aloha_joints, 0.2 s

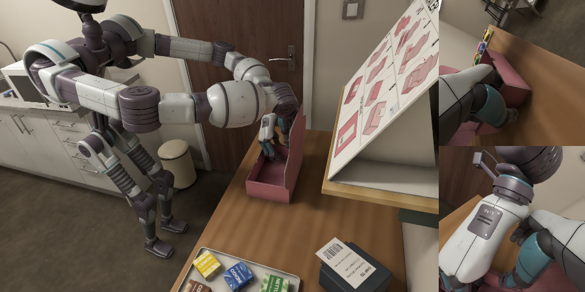R joints 105 15 -99 58 119 -52 -62, 864 77 930, 10 -1 -99, 0 100 -1, 76, tips 21 10 153, 30 106 155, 6 106 155. L joints 88 34 -80 82 87 -46 -66, 823 39 868, 44 1 -90, 13 99 7, 12, tips 22 -49 152, 29 -86 153, 5 -78 153. Torso joints 492. Base. Camera 1068 -832 1576, -42 70 -58, 90 40 -16
[1.535, 0.593, -1.393, 1.438, 1.518, -0.805, -1.159, 0.10, 0.022, -0.049, 0.152, 0.029, -0.086, 0.153, 0.005, -0.078, 0.153, 1.838, 0.266, -1.724, 1.007, 2.082, -0.908, -1.077, 0.64, 0.021, 0.010, 0.153, 0.030, 0.106, 0.155, 0.006, 0.106, 0.155, 0.492, 0.000, 0.000, 0.000]

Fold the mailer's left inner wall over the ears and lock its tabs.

[1.536, 0.592, -1.393, 1.435, 1.518, -0.805, -1.162, 0.10, 0.022, -0.049, 0.152, 0.029, -0.085, 0.153, 0.005, -0.078, 0.153, 1.815, 0.264, -1.711, 0.991, 2.089, -0.902, -1.101, 0.61, 0.023, 0.012, 0.154, 0.030, 0.106, 0.155, 0.006, 0.106, 0.155, 0.492, 0.000, 0.000, 0.000]
